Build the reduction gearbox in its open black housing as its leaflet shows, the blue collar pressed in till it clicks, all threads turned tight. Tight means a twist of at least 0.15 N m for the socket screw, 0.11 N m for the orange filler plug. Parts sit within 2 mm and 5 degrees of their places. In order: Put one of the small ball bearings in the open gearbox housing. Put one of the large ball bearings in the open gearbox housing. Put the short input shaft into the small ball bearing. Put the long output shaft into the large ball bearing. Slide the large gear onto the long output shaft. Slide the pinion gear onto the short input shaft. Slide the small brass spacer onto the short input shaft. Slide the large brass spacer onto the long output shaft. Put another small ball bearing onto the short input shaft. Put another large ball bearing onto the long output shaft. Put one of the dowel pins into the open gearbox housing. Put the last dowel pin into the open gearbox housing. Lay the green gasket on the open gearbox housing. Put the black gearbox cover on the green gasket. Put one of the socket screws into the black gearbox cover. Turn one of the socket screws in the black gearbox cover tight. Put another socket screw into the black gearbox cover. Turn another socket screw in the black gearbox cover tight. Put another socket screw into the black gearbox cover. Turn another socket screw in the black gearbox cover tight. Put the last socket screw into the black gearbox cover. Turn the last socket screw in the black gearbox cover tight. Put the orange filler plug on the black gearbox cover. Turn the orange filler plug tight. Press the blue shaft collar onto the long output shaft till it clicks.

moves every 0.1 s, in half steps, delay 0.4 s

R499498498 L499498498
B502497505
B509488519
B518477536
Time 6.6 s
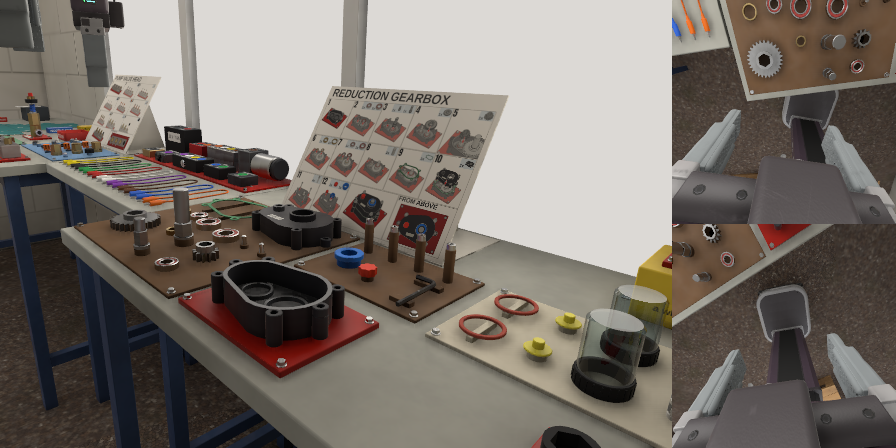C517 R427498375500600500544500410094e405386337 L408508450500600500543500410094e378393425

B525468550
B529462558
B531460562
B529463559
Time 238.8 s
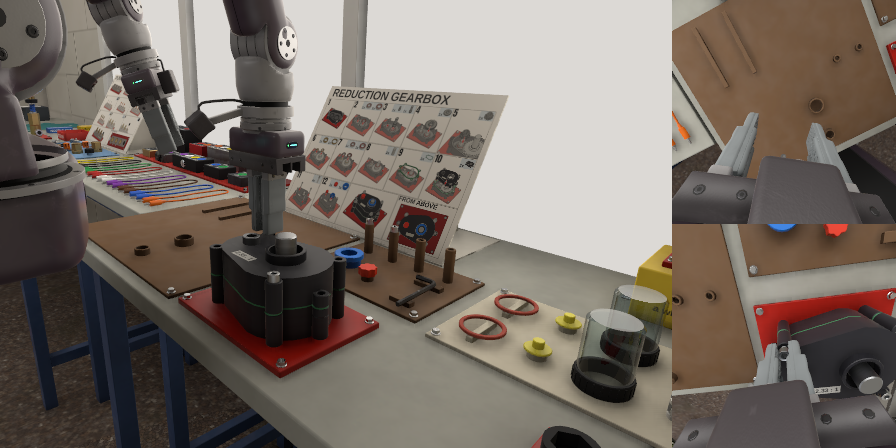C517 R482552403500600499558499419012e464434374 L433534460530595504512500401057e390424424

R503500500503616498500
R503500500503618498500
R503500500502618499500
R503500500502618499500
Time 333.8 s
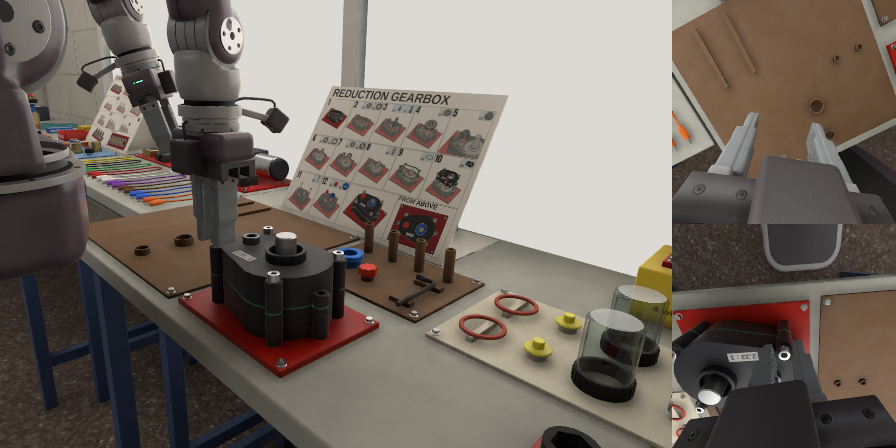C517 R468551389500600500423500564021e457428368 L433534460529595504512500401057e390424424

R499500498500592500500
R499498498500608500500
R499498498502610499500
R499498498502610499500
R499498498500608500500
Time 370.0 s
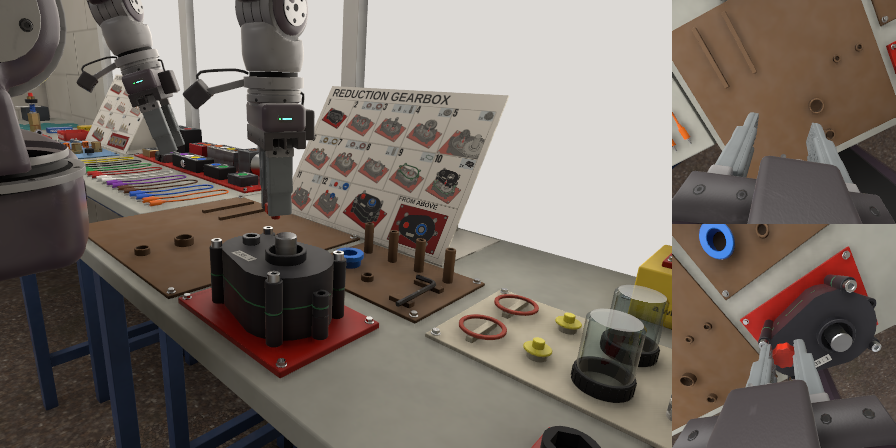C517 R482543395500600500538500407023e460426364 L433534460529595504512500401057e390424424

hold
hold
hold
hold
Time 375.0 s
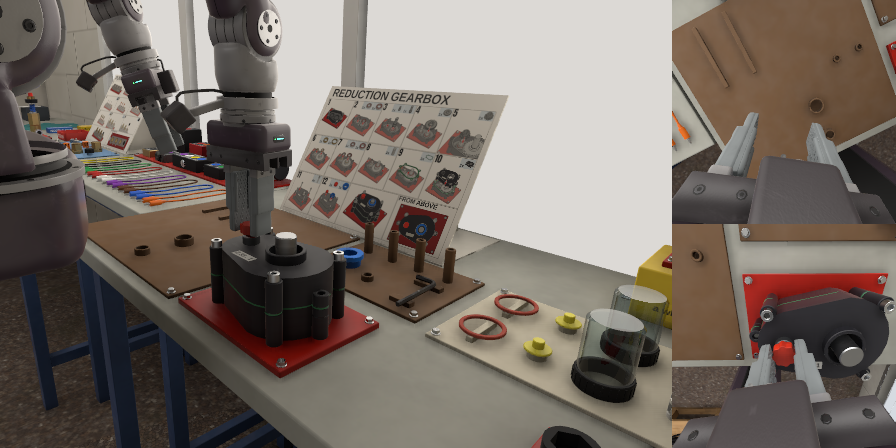C517 R478549393499600499567500426025e461429367 L433534460530595504512500401057e390424424

R503498500499616498500
R502498499499618498500
R502498499499618498500
R502498499499616498500
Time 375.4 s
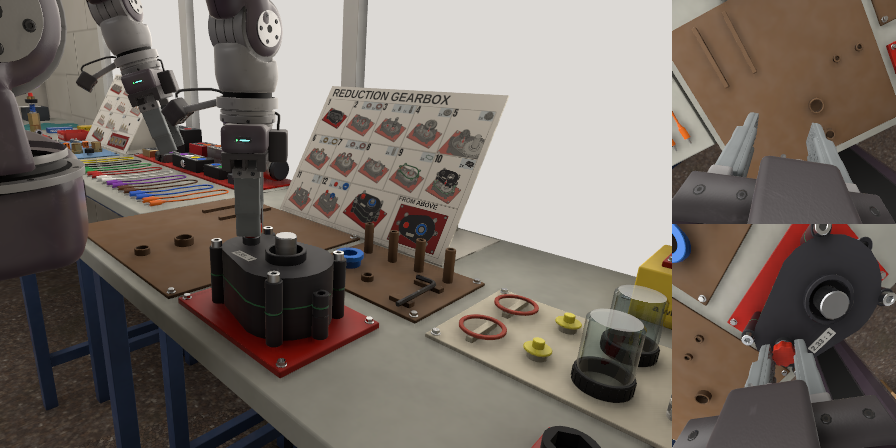C517 R478549393499600500485500401025e461429367 L433534460530595504512500401057e390424424

R502498499500616500500
R500498497500616500500
R500498497499618498500
R500498497500590500500
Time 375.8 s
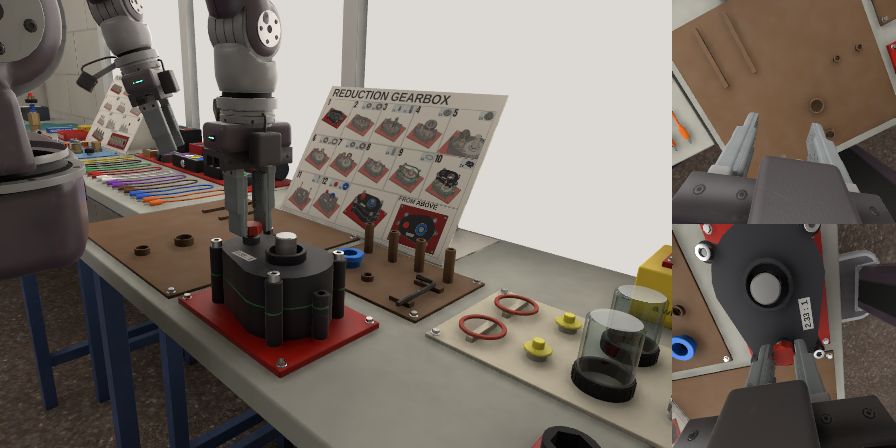C517 R478549393500600500413500451025e460429367 L433534460529595504512500401057e390424424

R500498497500542500500
hold
hold
R499498498500452500511
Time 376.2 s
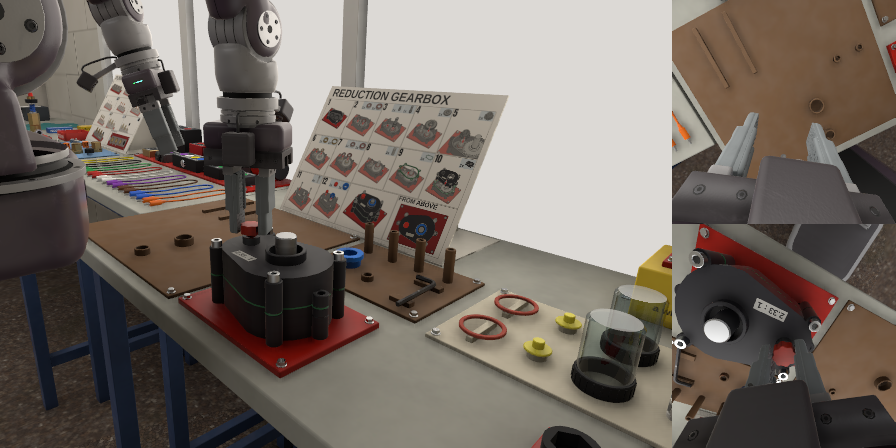C517 R478549393500600500404500529025e461429367 L433534460529595504512500401057e390424424

R499498498500404500500
R500498497500386500500
R499500498500384500500
R499500498500384500500
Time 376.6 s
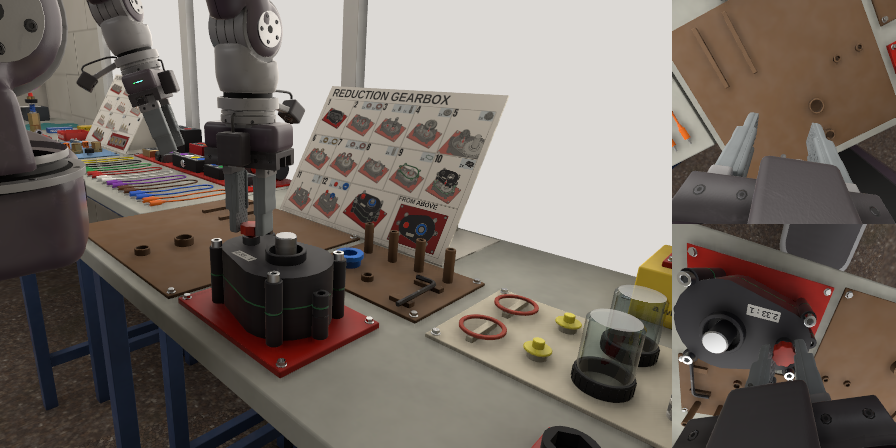C517 R478549393500600500402500519030e460429367 L433534460529595504512500401057e390424424

R499498498498384501500
R499498498498384501500
R499498498500384500500
R499498498500384500500
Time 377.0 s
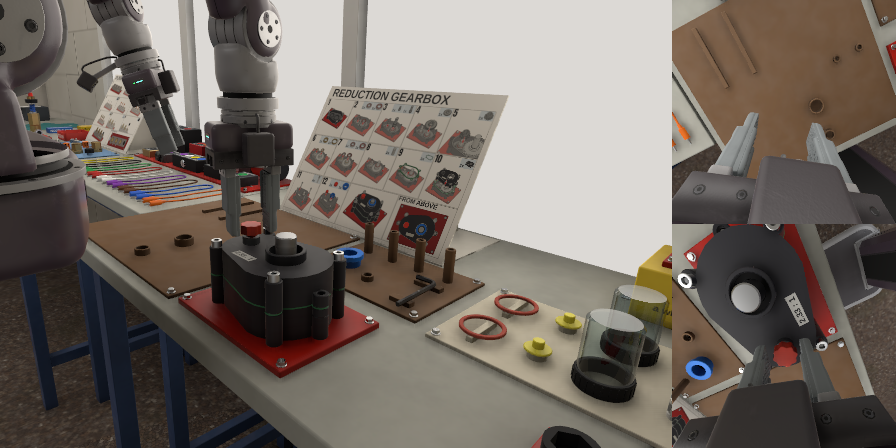C517 R478549393500600500423500436036e461429367 L433534460529595504512500401057e390424424

R499498498500382500500
R499500498500382500500
R499500498500384500500
R499498498498384501500
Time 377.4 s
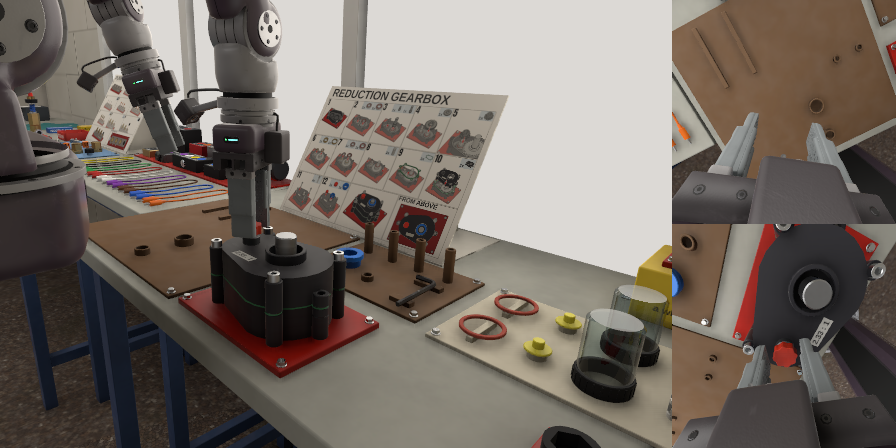C517 R478549393500600499501499400036e460429367 L433534460529595504512500401057e390424424

R500498497498382501500
R502498499500384500500
R499498498500384500500
R499498498500384500500
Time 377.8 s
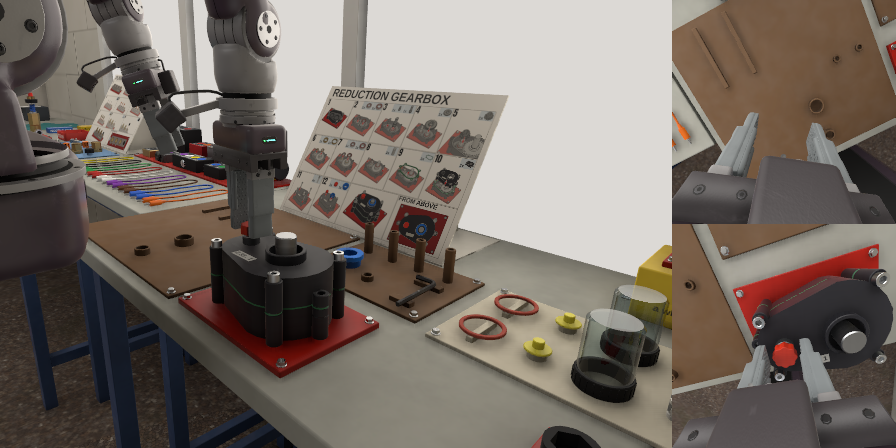C517 R478549393500600499579500439036e461429367 L433534460529595504512500401057e390424424

R499500498500382500500
R499500498500382500500
R499498498500382500500
R499498498500384500500
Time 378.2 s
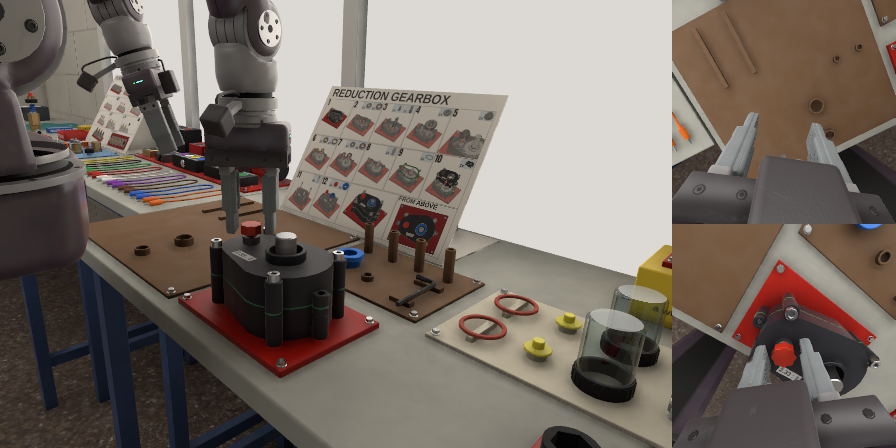C517 R478549393500600500597500523036e461429367 L433534460529595504512500401057e390424424

R499500498500384500500
R499500498500384500500
R499498498500384500500
R499498498500382500500
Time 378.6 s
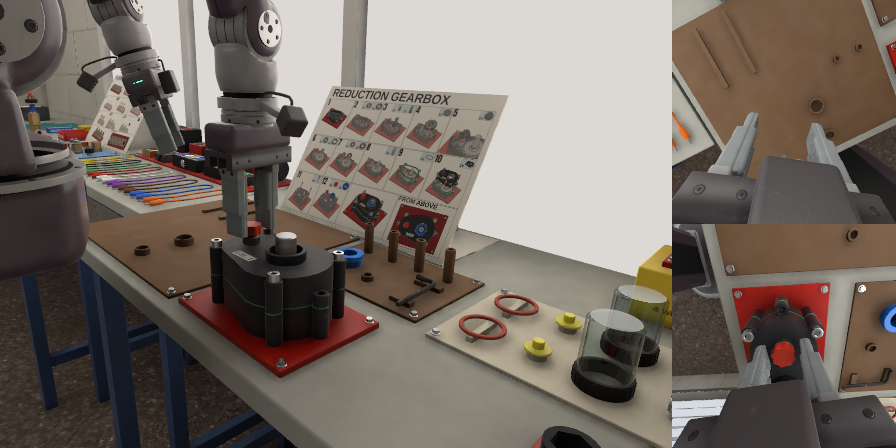C517 R478549393500600500543500590036e461429367 L433534460529595504512500401057e390424424

R499498498500392500500
R499498498500432500500
hold
hold
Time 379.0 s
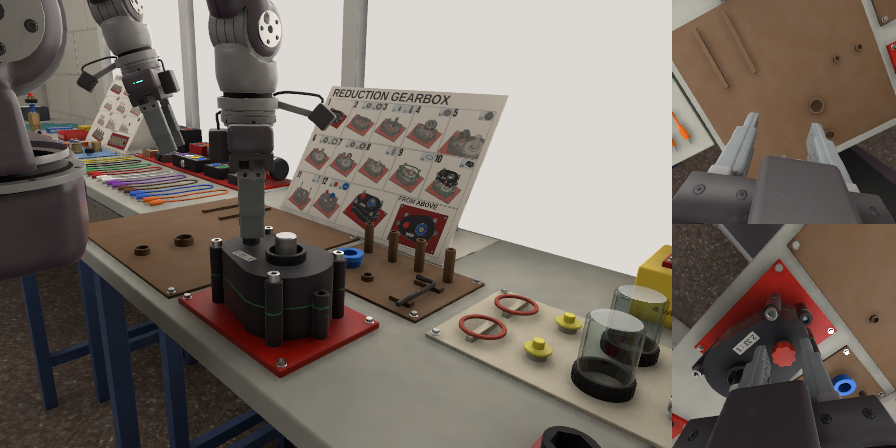C517 R478549393500600500456500590036e461429367 L433534460529595504512500401057e390424424

hold
R499500498500550500464
R499500498500600500500
R499500498500616500500
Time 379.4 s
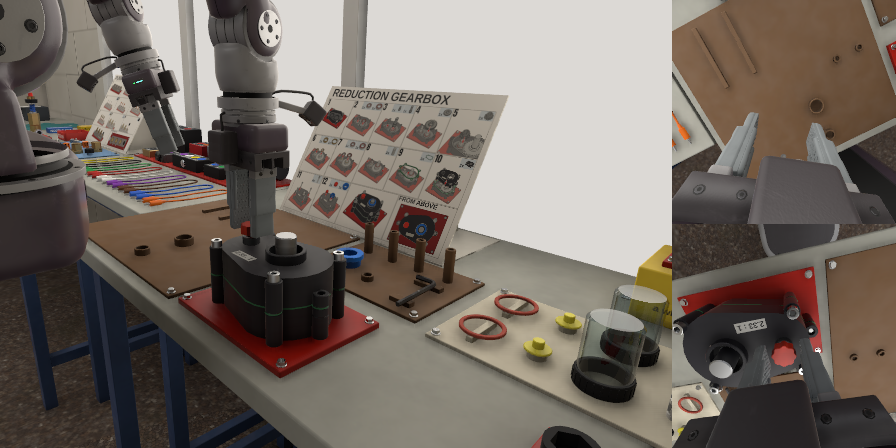C517 R478549393500600500432500573036e461429367 L433534460529595504512500401057e390424424

R499500498500616500500
R500500500500618500500
R500500500499618498500
R500500500500616497500
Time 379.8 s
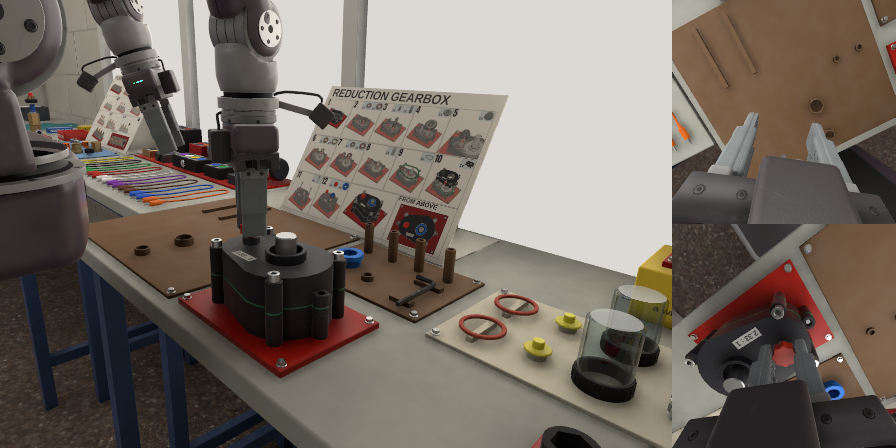C517 R478549393500600500484500599025e461429367 L433534460529595504512500401057e390424424

R500500500502616499500
R500500500500618500500
R500500500500618500500
R500500500502616499500
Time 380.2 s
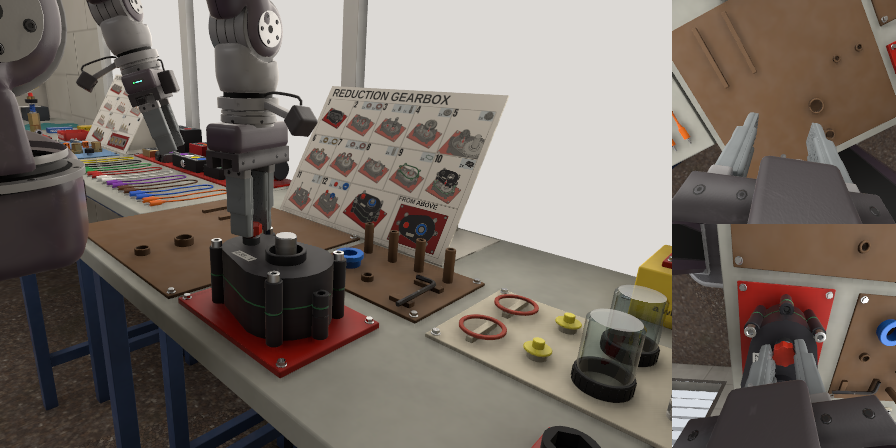C517 R478549393500600499567500574025e461429367 L433534460529595504512500401057e390424424

R500500500500618497500
R500500500500616500500
R501500502500618500500
R501500502499618498500
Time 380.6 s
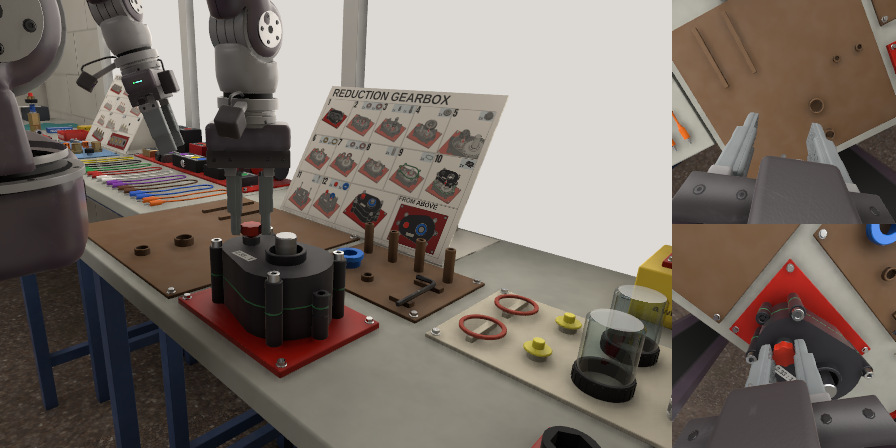C517 R478549393500600500600500493025e461429367 L433534460530595504512500401057e390424424

R501500502500616497500
R500500500500616497500
R500500500499618498500
R502500499500616500500
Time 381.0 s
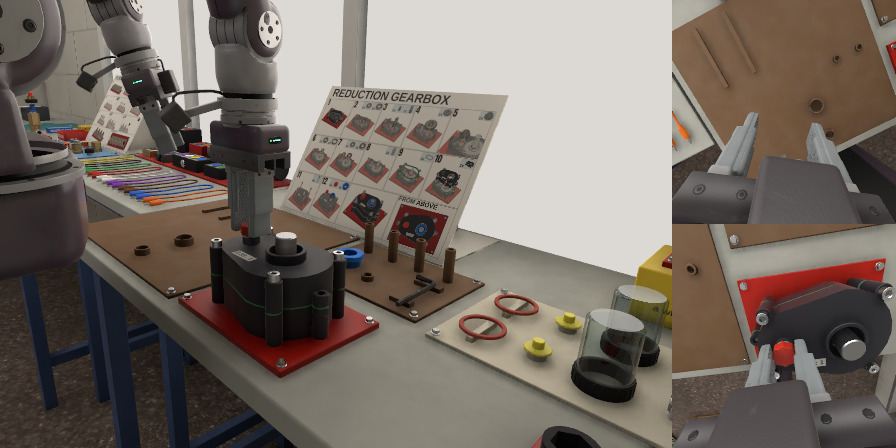C517 R478549393499600499556500417025e461429367 L433534460530595504512500401057e390424424

R502500499500616500500
R502500499499616498500
R502500499499618498500
R502500499500618500500
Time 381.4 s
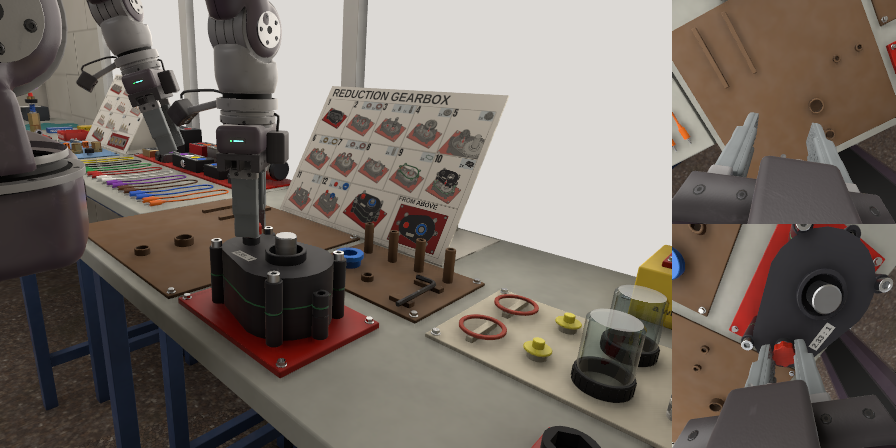C517 R478549393499600500471500404025e461429367 L433534460529595504512500401057e390424424

R502500499500618500500
R502500499500616500500
R500500500500608500500
R499498498500568500500
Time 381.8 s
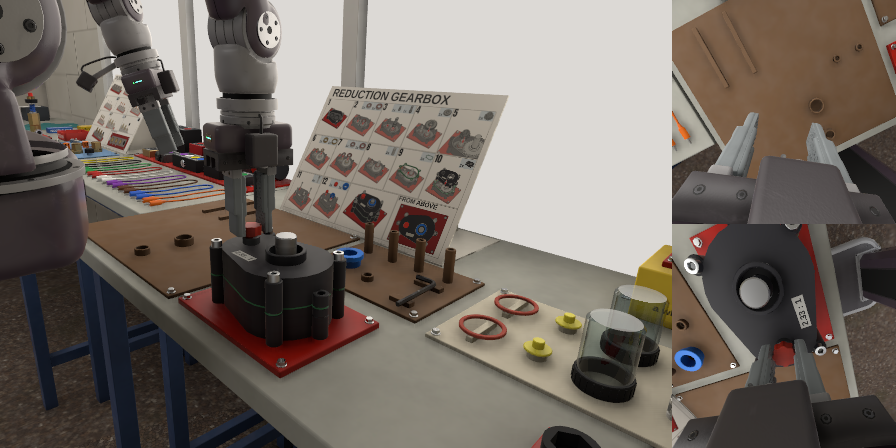C517 R478549393500600500407500463025e461429367 L433534460530595504512500401057e390424424

R499498498500524500500
hold
hold
R499498498500452500511
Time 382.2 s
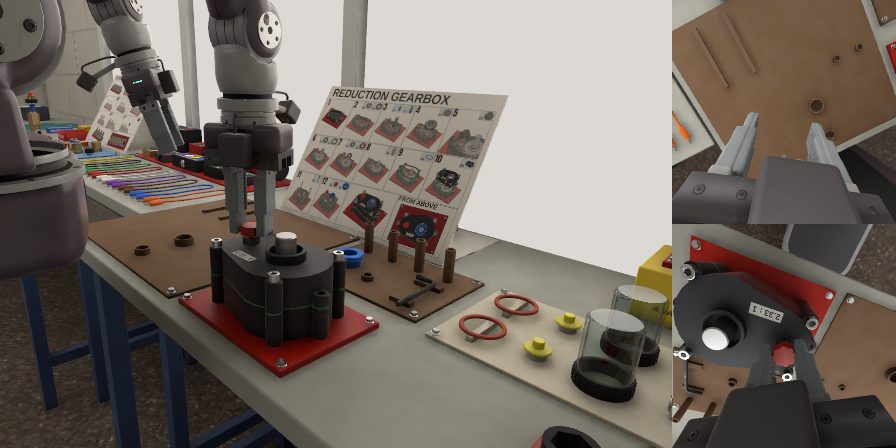C517 R478549393500600500406500534025e461429367 L433534460529595504512500401057e390424424

R499498498500406500500
R499500498500392500500
R499500498500392500500
R499498498498392501500
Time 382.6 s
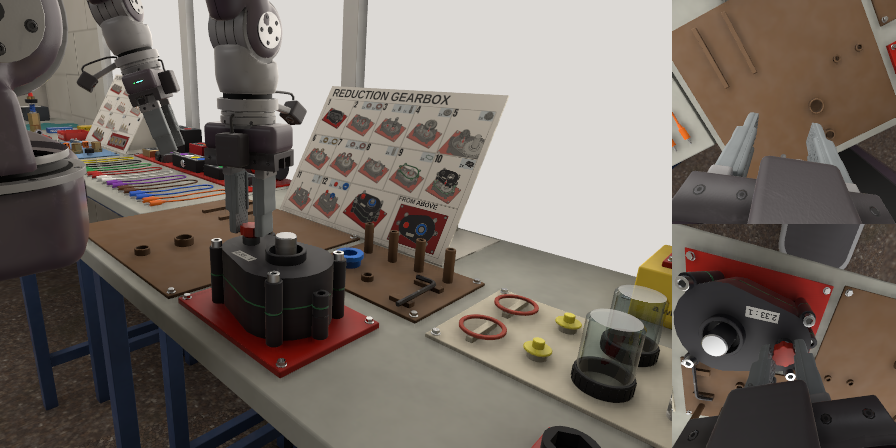C517 R478549393500600500403500523037e461429367 L433534460529595504512500401057e390424424

R500498497498392501500
R499500498500390500500
R499500498501390502500
R499498498500390500500
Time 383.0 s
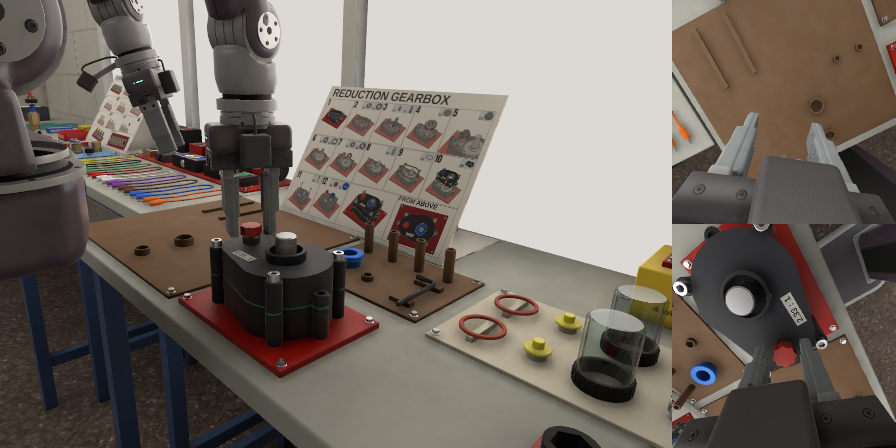C517 R478549393500600499417500444036e461429367 L433534460529595504512500401057e390424424

R499498498500392500500
R499498498498392501500
R499498498498392501500
R499500498500392500500
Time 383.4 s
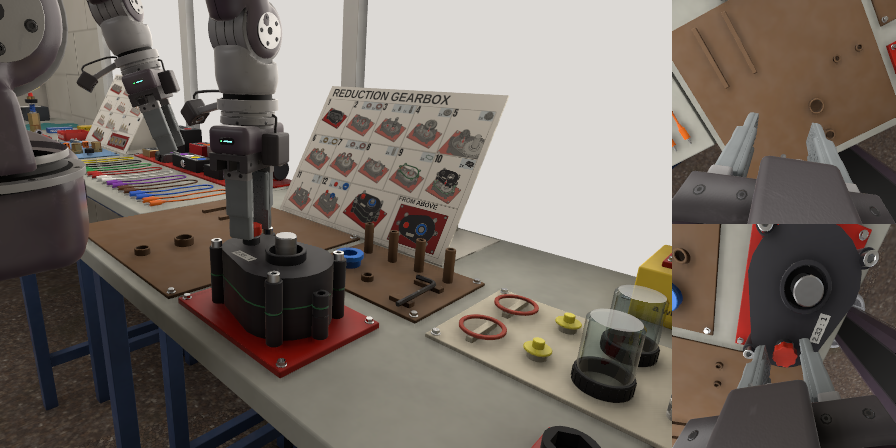C517 R478550393500600500487500401036e461429367 L433534460529595504512500401057e390424424

R499500498500390500500
R499498498500390500500
R499498498500390500500
R500500497500390500500
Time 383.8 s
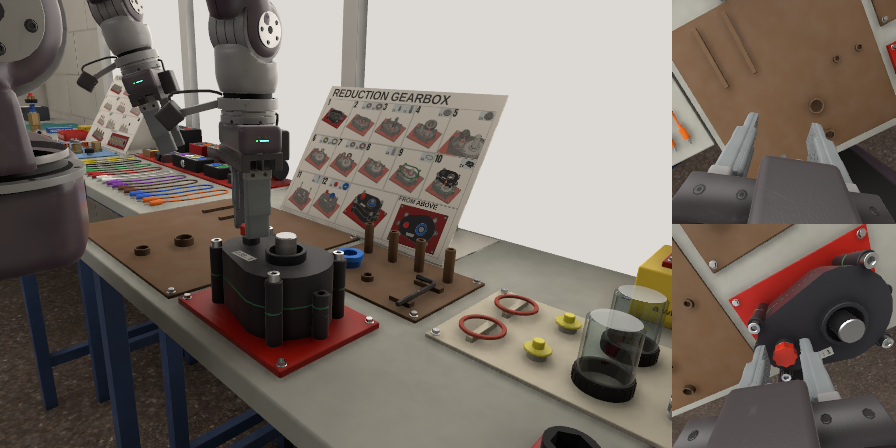C517 R478550393500600500565500424036e461429367 L433534460529595504512500401057e390424424

R500500497498392501500
R499498498498390501500
R499498498500390500500
R499498498500392500500
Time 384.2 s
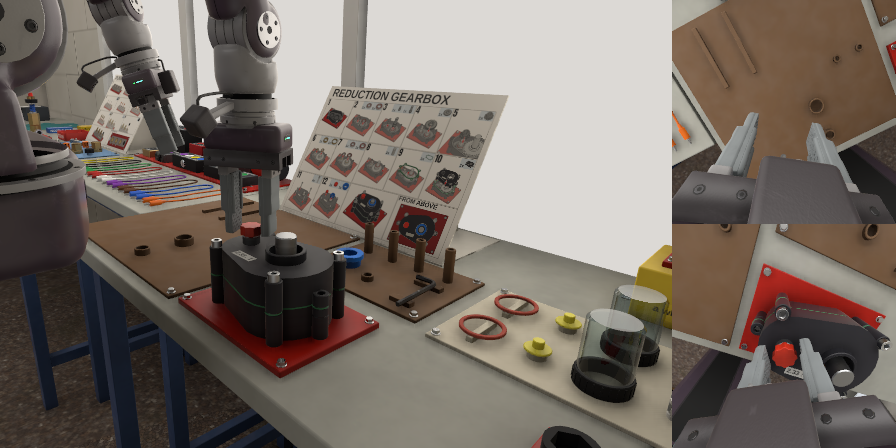C517 R478550393500600500600500497036e461429367 L433534460529595504512500401057e390424424

R499498498500392500500
R499500498500392500500
R499500498500390500500
R499498498500392500500
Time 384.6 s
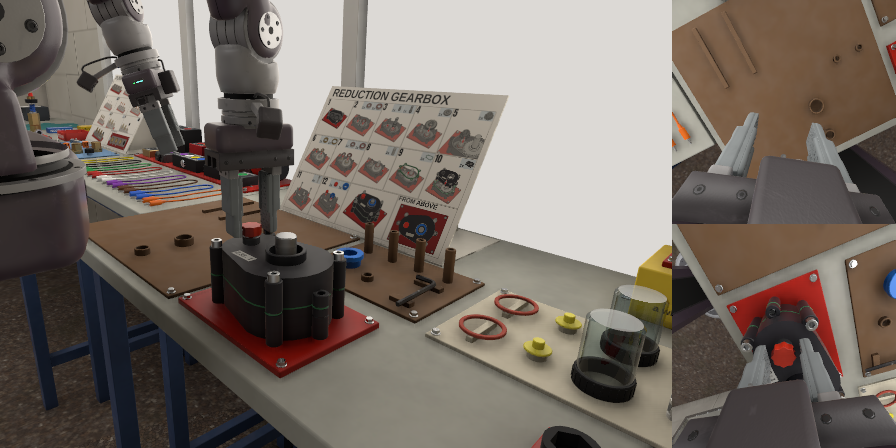C517 R478549393500600499569501572036e461429368 L433534460529595504512500401057e390424424

R499498498500392500500
R499498498500390500500
R499498498501398502500
R500498500501438502500
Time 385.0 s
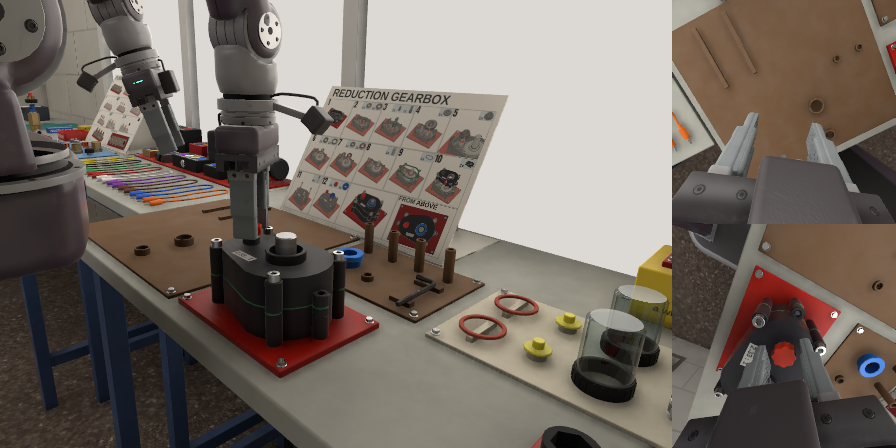C517 R478550393500600499493501600036e461429368 L433534460529595504512500401057e390424424

hold
hold
hold
R499500498500546500464
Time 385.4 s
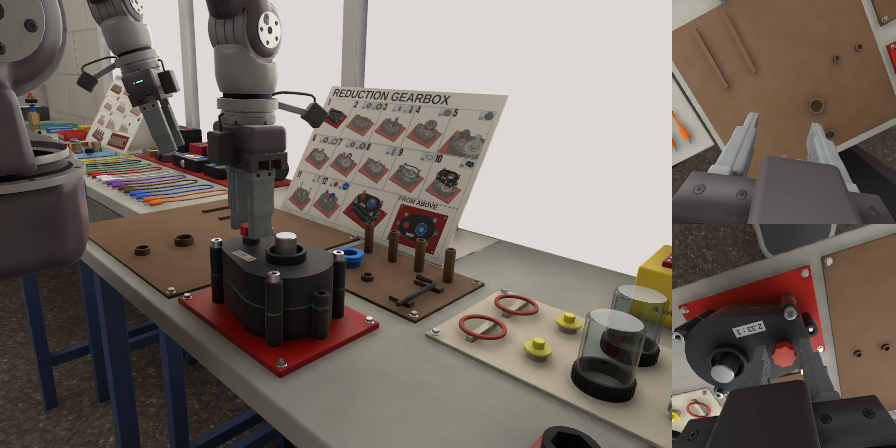C517 R478549393500600500431500572036e461429368 L433534460529595504512500401057e390424424

R499500498500592500500
R499500498500610497500
R499500498500610497500
R499500498500608500500
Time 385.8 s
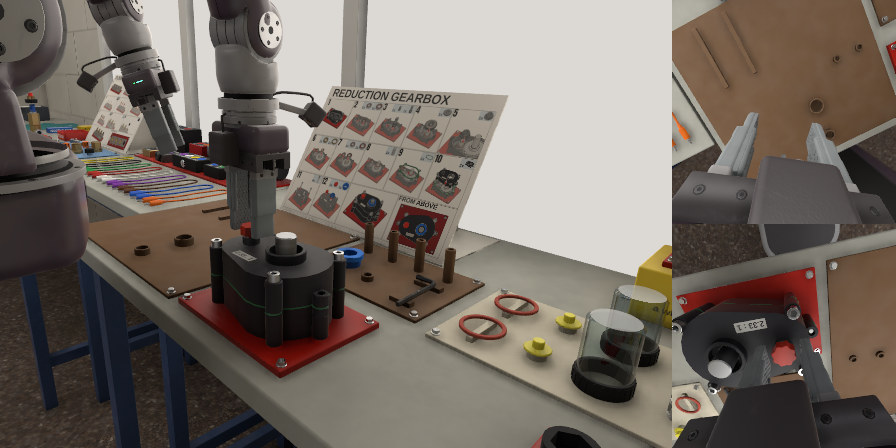C517 R478549393499600499441500581024e461429368 L433534460529595504512500401057e390424424

R500500500501610502500
R498500501500610500500
R498500501500610500500
R498500501502610499500
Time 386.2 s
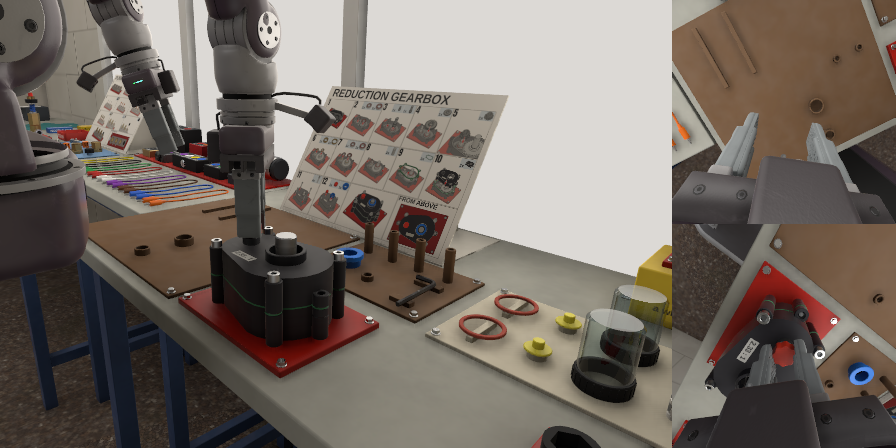C517 R478550393500600499520501598024e461429368 L433534460529595504512500401057e390424424

R498500501502608499500
R500500500502610499500
R500500500502610499500
R500500500500608500500
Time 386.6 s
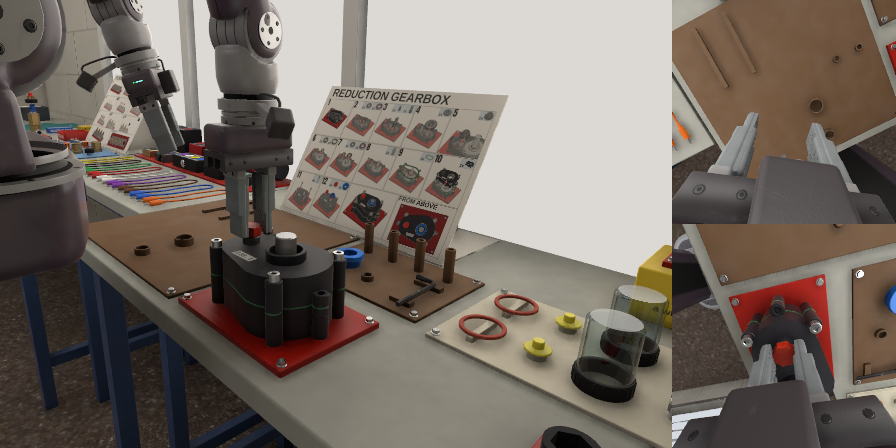C517 R478550393500600499586500550024e461429368 L433534460529595504512500401057e390424424

R501500502500608500500
R501500502500608497500
R501500502500610497500
R501500502502608499500
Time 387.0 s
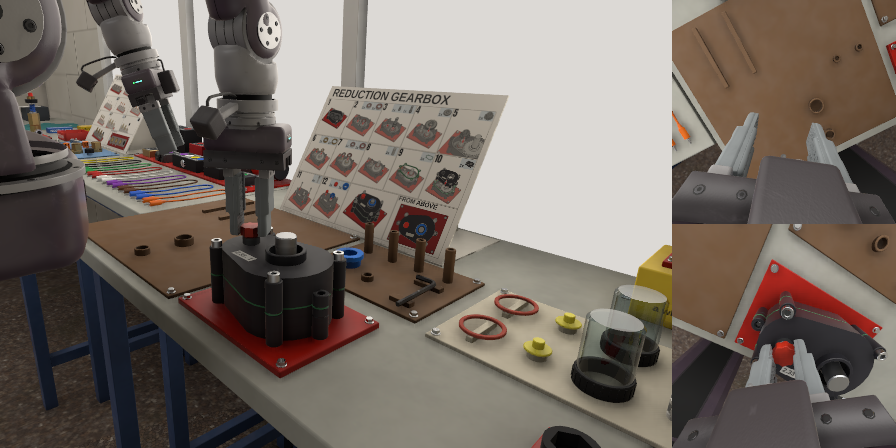C517 R478550393499600499595500469024e461429368 L433534460529595504512500401057e390424424

R501500502500610500500
R501500502500610500500
R502500499500608497500
R502500499499610498500
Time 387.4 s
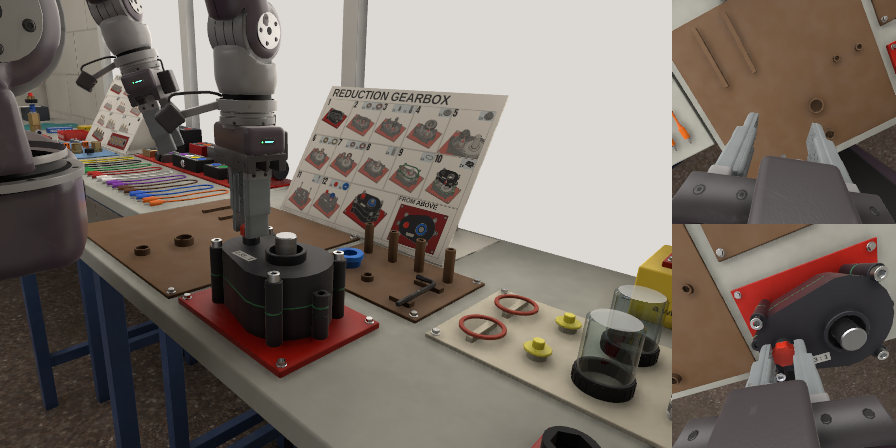C517 R478550393500600500542500409024e461429368 L433534460530595504512500401057e390424424

R502500499500610500500
R502500499502610499500
R502500499502610499500
R502500499500608500500
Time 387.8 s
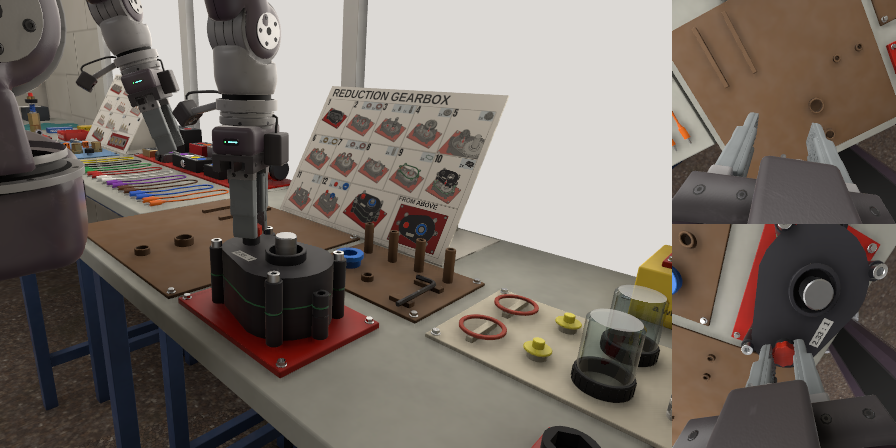C517 R478550393500600499460499408024e461429368 L433534460530595504512500401057e390424424

R502500499500608500500
R502500499500610497500
R500500497500602497500
R499500498500562500500
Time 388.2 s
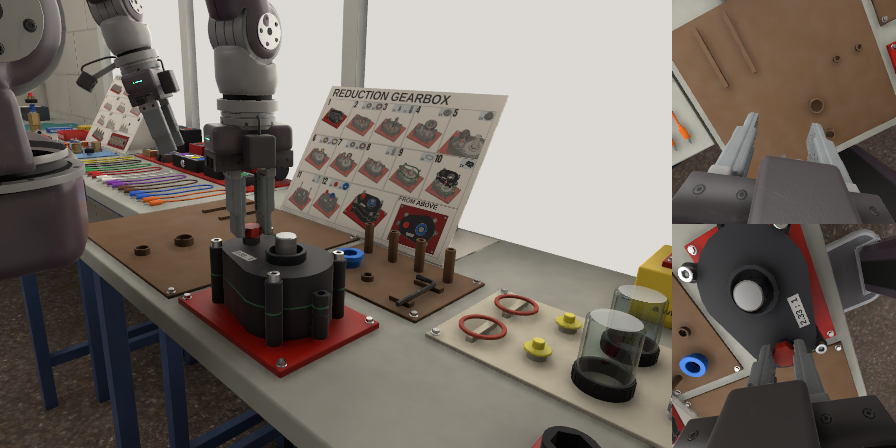C517 R478550393499600499405499468024e461429368 L433534460530595504512500401057e390424424

R499498498500522500500
hold
hold
R499498498500452500513
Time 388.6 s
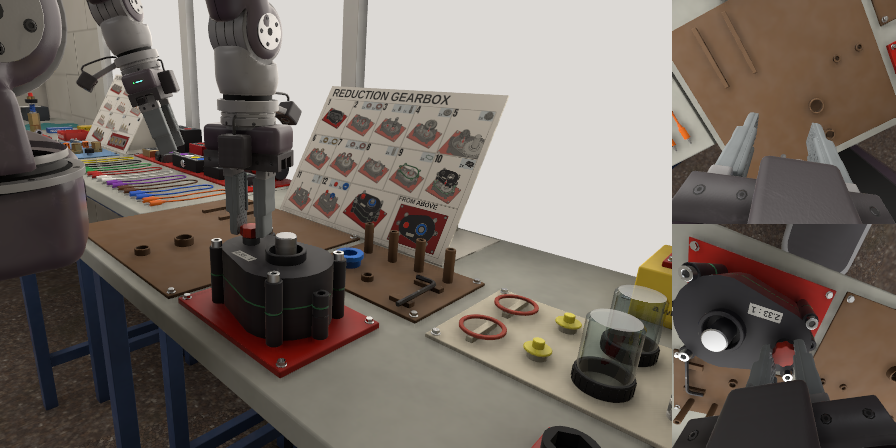C517 R478550393500600500407500536024e461429368 L433534460529595504512500401057e390424424

R499498498500406500500
R499500498500392500500
R499500498500392500500
R500498497500390500500
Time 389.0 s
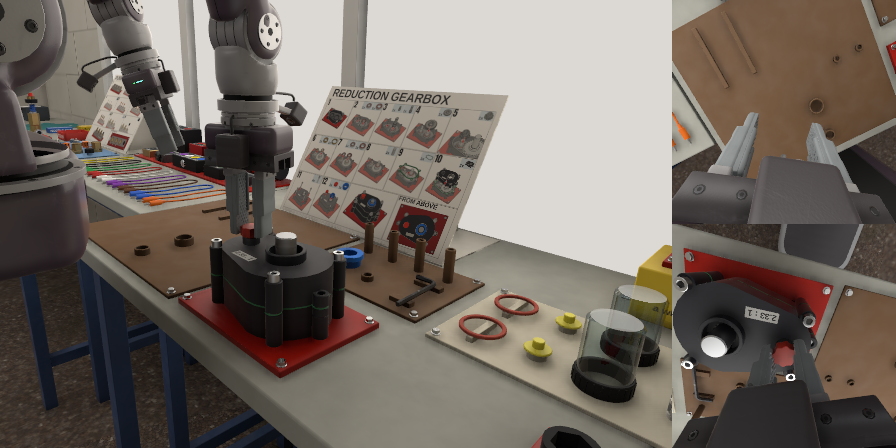C517 R478550393500600500403500523028e461429367 L433534460529595504512500401057e390424424

R500498497500392500500
R499498498500392500500
R499500498500392500500
R499500498498392501500
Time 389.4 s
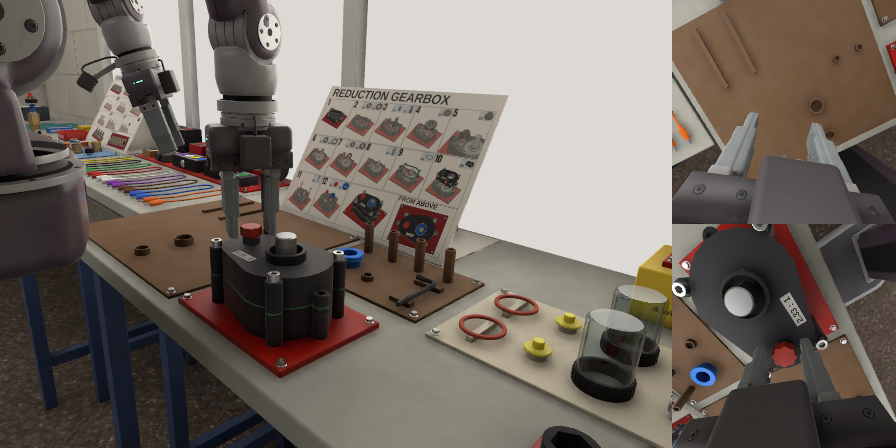C517 R478550393500600500417500444037e461429368 L433534460529595504512500401057e390424424

R499498498498390501500
R499498498500390500500
R499500498500390500500
R499500498500390500500
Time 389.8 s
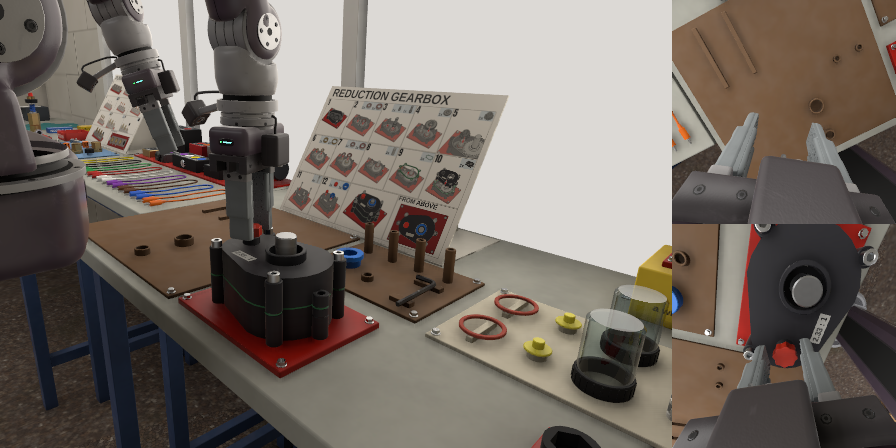C517 R478550393500600499486499401037e461429368 L433534460529595504512500401057e390424424

R499498498500392500500
R499498498498392501500
R499498498498392501500
R499498498500390500500
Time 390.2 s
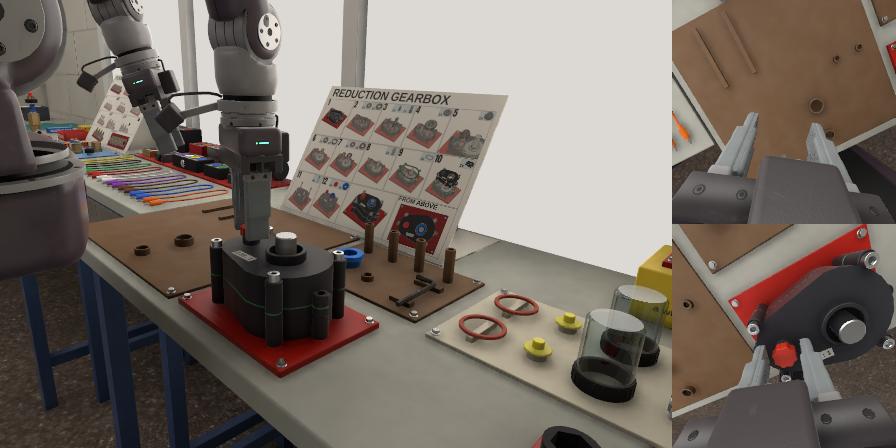C517 R478550393500600500565500424037e461429368 L433534460529595504512500401057e390424424

R499500498500390500500
R499500498500392500500
R499498498500392500500
R500498497500390500500
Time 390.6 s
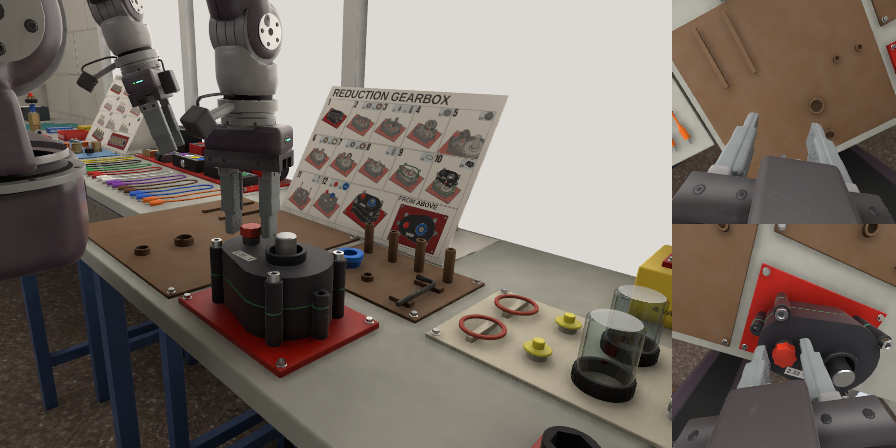C517 R478550393500600499600500496037e461429368 L433534460529595504512500401057e390424424

R499498498500390500500
R499498498500390500500
R500498500500390500500
R500500500500392500500
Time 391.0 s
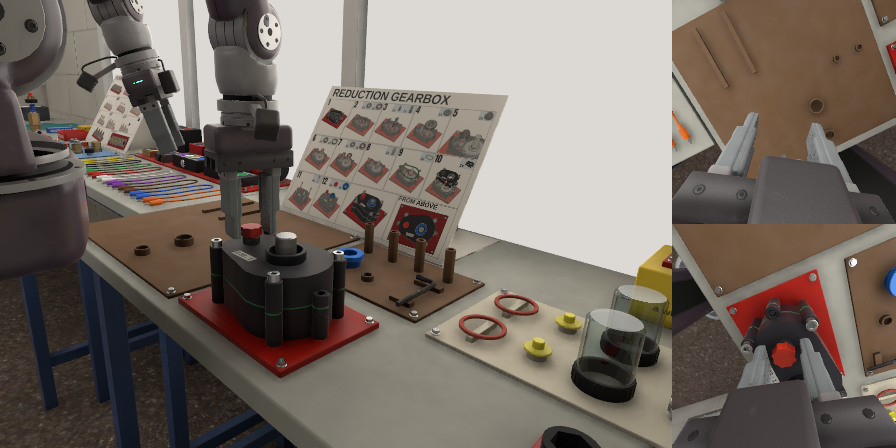C517 R478550393500600499570500571037e461429368 L433534460529595504512500401057e390424424

R499500498500392500500
R499498498500392500500
R499498498500398500500
R499498498500436500500
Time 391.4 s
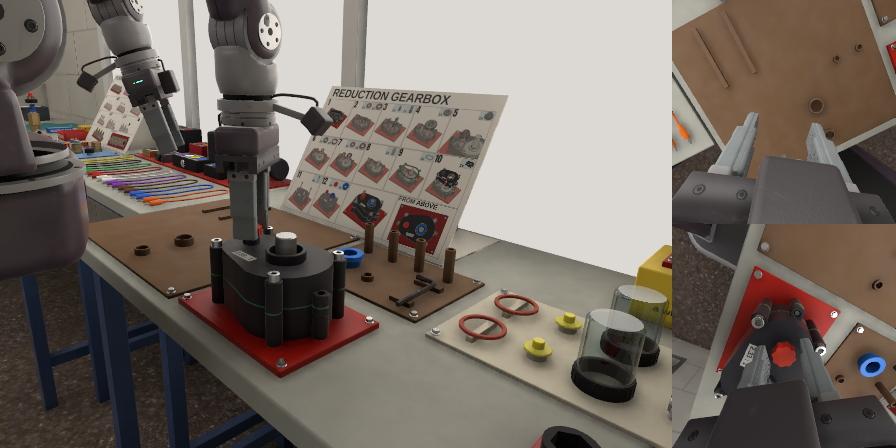C517 R478550393500600499494501600037e461429368 L433534460529595504512500401057e390424424

hold
hold
hold
R500498497500550500464
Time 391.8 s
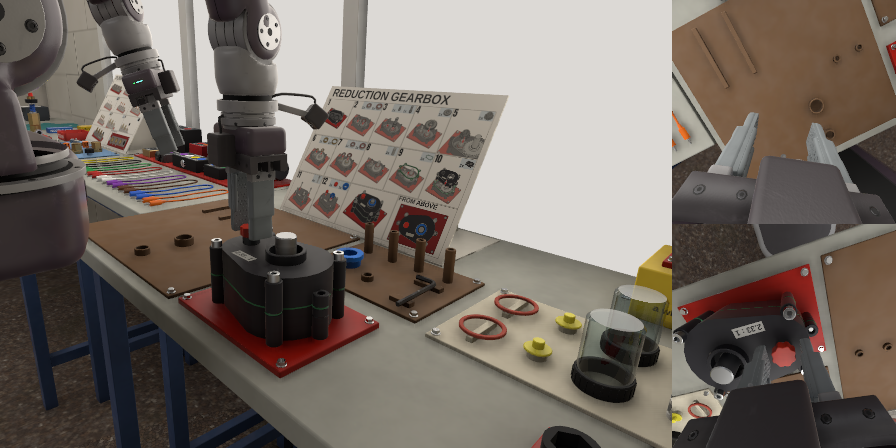C517 R478550393500600499432501573037e461429368 L433534460529595504512500401057e390424424

R499498498500600500500
R499500498502616499500
R499500498502616499500
R499500498500616500500
